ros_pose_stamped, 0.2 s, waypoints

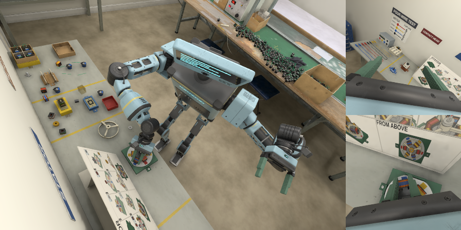R 583 -2 47, 53 16 -84, 29 -96 0, 25. L 426 478 388, 93 17 -32, 25 -94 22, 110. Base. Camera 878 191 968, -57 -20 -79, -59 77 23
right_pose: {position: {x: 0.5828, y: -0.0025, z: 0.0473}, orientation: {x: -0.948, y: -0.142, z: -0.283, w: 0.040}}
right_gripper: {position: 0.0249}
left_pose: {position: {x: 0.4264, y: 0.4776, z: 0.3877}, orientation: {x: 0.796, y: 0.166, z: 0.582, w: 0.015}}
left_gripper: {position: 0.1100}
base: {forward: 0.0000, left: 0.0000, turn_left: 0.000}

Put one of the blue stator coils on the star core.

right_pose: {position: {x: 0.5771, y: -0.0042, z: 0.0473}, orientation: {x: -0.948, y: -0.141, z: -0.283, w: 0.040}}
right_gripper: {position: 0.0004}
left_pose: {position: {x: 0.4263, y: 0.4776, z: 0.3877}, orientation: {x: 0.796, y: 0.166, z: 0.582, w: 0.015}}
base: {forward: -0.0001, left: 0.0000, turn_left: 0.000}
